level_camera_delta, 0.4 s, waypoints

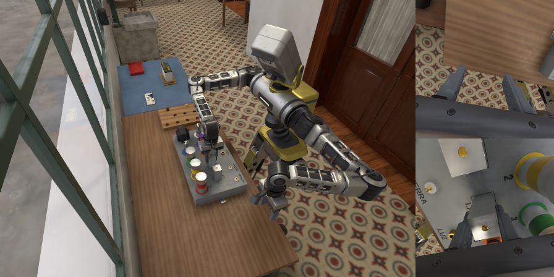R 0 912 822, 0 100 0, -95 0 -32, 35. L 206 812 480, 0 100 0, -33 0 95, 60. Base. Camera 1020, -1 69 73, 100 2 0

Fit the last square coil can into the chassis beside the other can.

R500499500500500500529 L500501500
